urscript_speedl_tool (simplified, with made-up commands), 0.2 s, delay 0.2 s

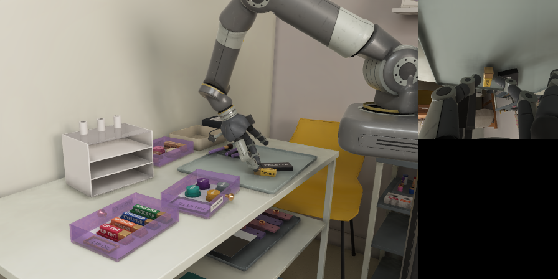R 159 412 1228, 51 86 -5, 24 -9 97, 30, tips 0 -28 176, 30 125 157, 0 25 178, -30 124 157. Base. Camera 460, 0 26 96, 100 -1 0

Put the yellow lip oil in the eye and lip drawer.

speedl(in_tool([0.004, 0.000, 0.005, 0.00, 0.00, 0.00]), a=5)
rq_move(227)
set_thumb([0.000, 0.010, 0.000])
set_index([0.000, 0.000, 0.000])
set_middle([0.000, -0.013, 0.000])
set_ring([0.000, 0.000, 0.000])
set_base([0.000, 0.000, 0.00])
